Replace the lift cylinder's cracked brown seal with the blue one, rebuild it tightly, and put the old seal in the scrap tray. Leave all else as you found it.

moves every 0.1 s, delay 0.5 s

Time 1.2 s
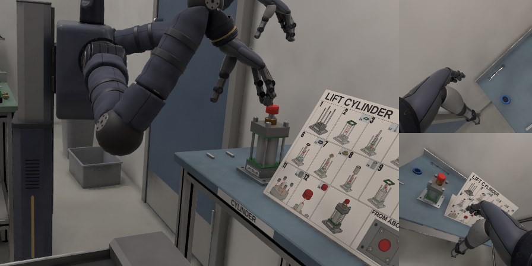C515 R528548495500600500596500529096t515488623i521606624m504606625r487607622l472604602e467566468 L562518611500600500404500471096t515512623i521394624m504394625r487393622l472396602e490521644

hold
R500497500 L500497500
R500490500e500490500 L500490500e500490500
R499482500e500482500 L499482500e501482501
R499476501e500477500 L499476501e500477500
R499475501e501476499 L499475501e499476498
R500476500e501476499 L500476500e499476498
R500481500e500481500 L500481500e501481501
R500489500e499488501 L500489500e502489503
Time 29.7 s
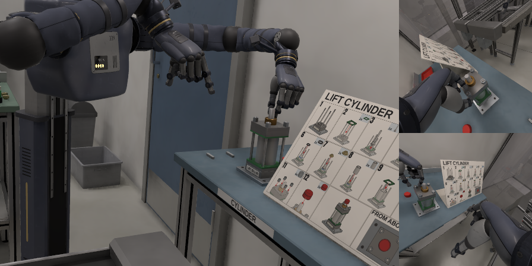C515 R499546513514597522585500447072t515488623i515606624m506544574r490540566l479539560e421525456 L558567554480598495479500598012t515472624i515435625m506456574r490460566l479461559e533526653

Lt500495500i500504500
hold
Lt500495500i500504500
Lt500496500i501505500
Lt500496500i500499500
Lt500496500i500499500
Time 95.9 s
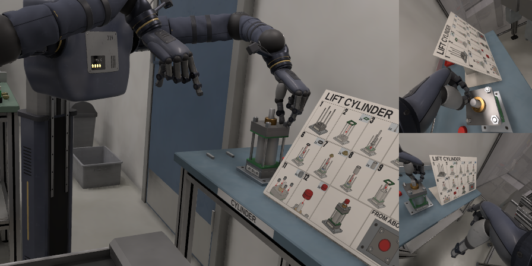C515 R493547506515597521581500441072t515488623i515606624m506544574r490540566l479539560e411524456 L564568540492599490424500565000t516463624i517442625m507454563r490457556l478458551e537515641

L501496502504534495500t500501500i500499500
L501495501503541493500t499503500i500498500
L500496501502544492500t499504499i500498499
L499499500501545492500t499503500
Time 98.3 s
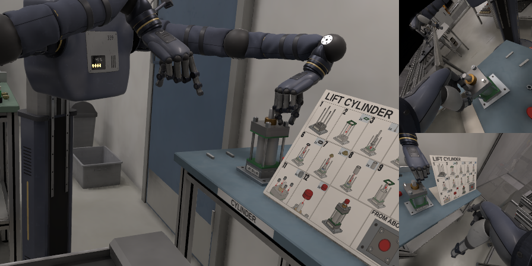C515 R493547506515597521581500441072t515488623i515606624m506544574r490540566l479539560e411524456 L565568541502600495593500536005t515468624i516439625m506456574r490460566l478462560e534526604

Lt501486495i503517494m500500497r500500497
L500500500t501485494i503518493m500500497l501499497
L501500500500498500500t501484494i503518493m500500497r500500497l501500497
Re499500500 L501500499500484500500m500500497r500500497e509499526
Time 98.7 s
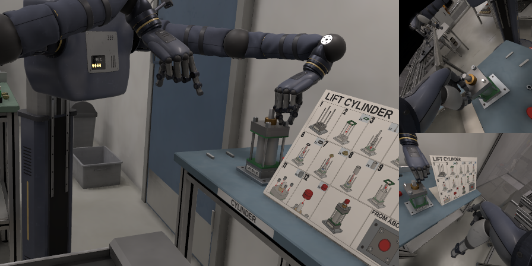C515 R493547507515597521581500441072t515488623i515606624m506544574r490540566l479539560e411524456 L565568541502600495593500536003t515466624i516440625m506456575r490460566l478461560e534526604

L500500499500468500500m500500497r500500497l500500498
L500500500499456499500m501500497r500500497l500500498
L501500500499448499500e509501563
L501499499499448500500t502485495i500516494m500500497r500499497l500499498e504491553
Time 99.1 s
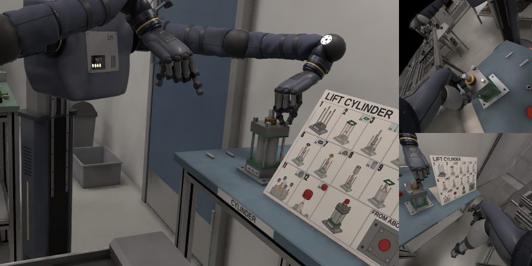C515 R493546507515597521581500441072t515488623i515606624m506544574r490540566l479539560e411524456 L565568541502600495593500537000t516464623i517443625m506456572r490460563l479460557e534526604

L502499499499451502500
L503500499499454503500t503486495m500500497l500499498e498482529
L504500500499455505500
L504500501499456507500m500499498r499499499l500499499
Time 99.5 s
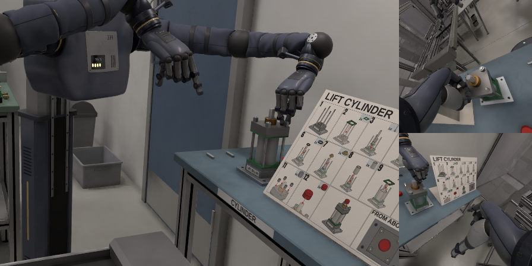C515 R493546507515597521581500441072t515488623i515606624m506544574r490540566l479539560e411524456 L564568541505600497563499577000t515463623i518443625m506456568r490460560l479460554e538527621

L504500502498456507500
L503500503496456507500
L503500504496457506500t500486495m500500499r500498499e500503503
L503500504497468504500e502514499
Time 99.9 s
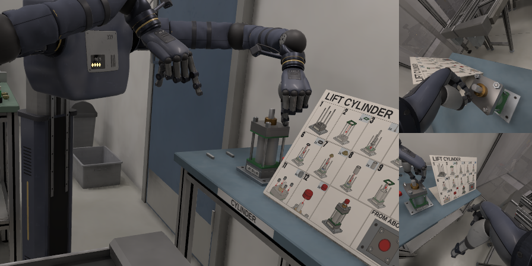C515 R493547506515597521581500441072t515488623i515606624m506544574r490540566l479539560e411525456 L564568540501600500489500599000t517464624i516443625m507456564r490459557l479459552e538520640

L502500503498484502500e501509500
hold
hold
L502500503501502500500t499487496i503516494
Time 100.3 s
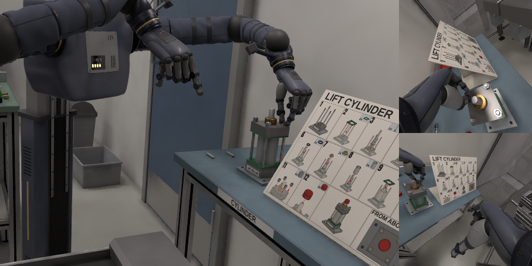C515 R493547506515597521581500441072t515488623i515606624m506544574r490540566l479539560e411524456 L564568540493599493432500573000t517463623i516443626m506455563r490458556l478458551e537517642

L502499503502511498500t499494498i501508497
L501498503503522496500t500500499i500499500
L501497503504533495500t500501500i500498500
L501496502504540494500t499503500i500498500
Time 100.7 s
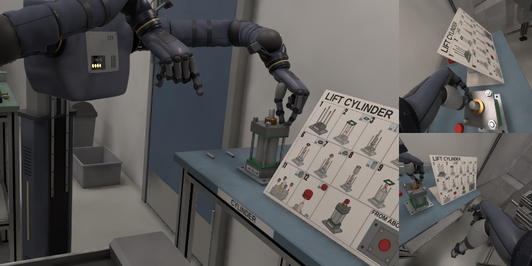C515 R493547506515597521581500441072t515488623i515606624m506544574r490540566l479539560e411524456 L564568540492599490422501563000t518463623i516443626m506455563r490457556l478458551e537519641

L500497501503544492500t499504500i500498499
L498499500501546492500
L498499499500547493500t500501500
L499500500500548496500i499500500
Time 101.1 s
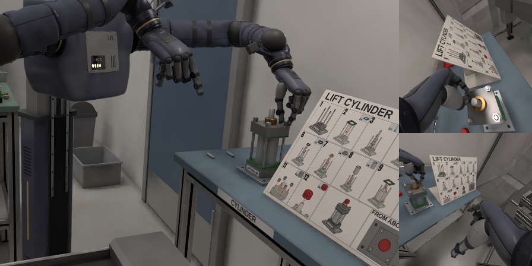C515 R493547506515597521581500441072t515488623i515606624m506544574r490540566l479539560e411524456 L564568540494600495439500579001t519464623i516440626m507455563r490457556l478458551e537520642

L500501501500550498500t499500500i499498500m500500502r500501502l500501501
L501502500500550500500t498501500m500501505r500503503
L501503500500548501500t498502501i500499500m500501504r500502507l501502505
L500503500500545500500m500501507r500500505l500500504
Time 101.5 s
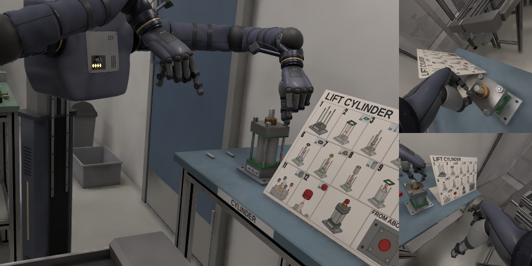C515 R493546507515597521581500441072t515488623i515606624m506544574r490540566l479539560e411524456 L565567541504600500501500600007t518468623i516437625m507455563r490457556l478458551e538524640

L499503500501539500500m500500505r500500503l500501503
L499501500501523499500t499501500r500500502l500500502
L500500500501508499500m500500502r500500502
Lm500500502r500500502l501500502
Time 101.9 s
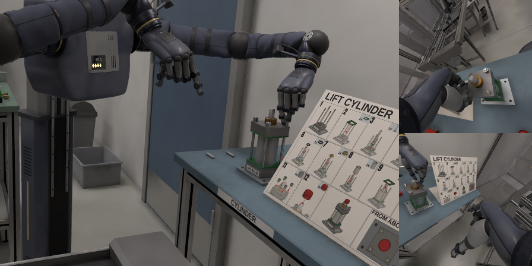C515 R493547507515597521581500441072t515488623i515606624m506544574r490540566l479539560e411524456 L565568541503600495574501567008t516468624i515435625m507456566r490459559l478460553e538529619

Lm500500502r500500502
Lt500495500i500505500m499500502r500501502l501501502
hold
Li501505500l500500501
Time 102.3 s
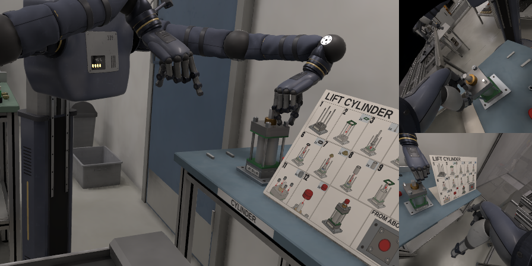C515 R493547506515597521581500441072t515488623i515606624m506544574r490540566l479539560e411524456 L564568541501600494593501536009t515470624i515436625m507456571r490459563l478460557e534527604

Li500502500
Lt500495498i501505498r500500499
Lt501492497i501508497m501500497r500500497l500500497
Re499500500 L500500500500496500500l501500497e503497508
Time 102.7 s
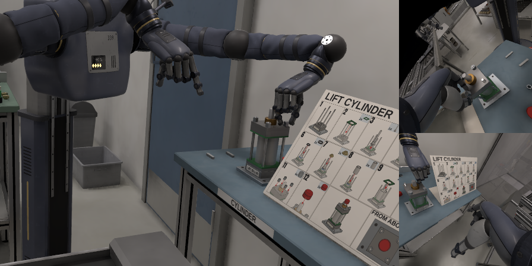C515 R493547507515597521581500441072t515488623i515606624m506544574r490540566l479539560e411524456 L565568541502600495593500536006t515468624i515438626m506457573r490460566l479461559e534527603

L500499500500481500500i501508498m500500497r500500497
L500498500500465500500t500493498i501507498m500500497r500500497l501499498
L500499501499454499500t500491498i501509498m500500497l500500498
L501499501499447499500t500489497i501511496m500500497r500500497l500500498
L501499500499447501500t501488496i502514495m500500497r500500497l500500498e504493553
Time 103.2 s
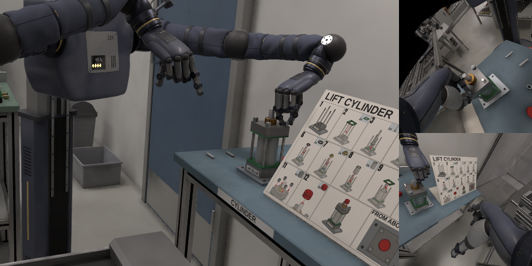C515 R493547507515597521581500441072t515488623i515606624m506544574r490540566l479539560e411524456 L565568541502600495593500537002t516466624i516441625m506457572r490460564l479461558e534527603

L501499499499451502500t501488496i503517494m500500497l500499498
L502499500499453503500t502486495i503518493m500500497r500499497l500499498e499483527
L502499501499454505500m500500497l500499498
L502499501498455507500i503516494m500499498
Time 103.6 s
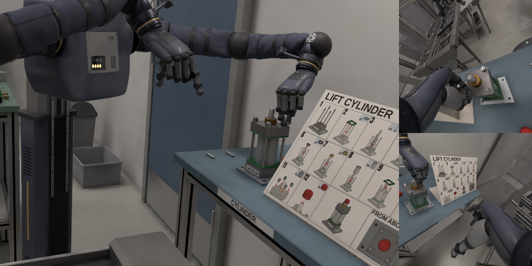C515 R493546507515597521581500441072t515488623i515606624m506544574r490540566l479539560e411524456 L565568541506600498552499585001t515464624i515440626m507456568r490460561l479461555e538529628

L502499502497455508500m500499498r499499499l500499499
L502499502496456507500
L501499502496460505500e501510499
L501499502497475503500t504486495r500498499
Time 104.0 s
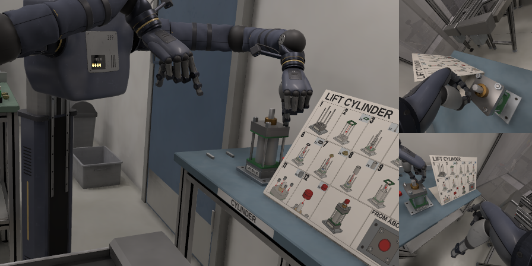C515 R493547506515597521581500441072t515488623i515606624m506544574r490540566l479539560e411524456 L564568541501600500483500599000t514464624i516441625m507456565r490459557l478459552e538522640

hold
L501499501500498500500t505488497i501514495
Lt504487496i501515494
L500499501t504485495i502516494
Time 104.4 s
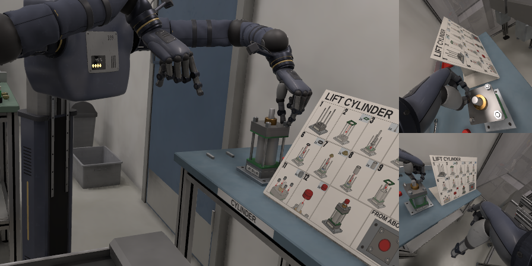C515 R493546506515597521581500441072t515488623i515606624m506544574r490540566l479539560e411524456 L565568541493599492428500569000t514464623i517441625m507455563r490458556l478459551e538521642

L500499501500502500500t502489496i501512496
L500498501501512499500t500496499i500504499
L499497500503524497500t499501500i500499500
L499496500504534494500t499502500i500498500
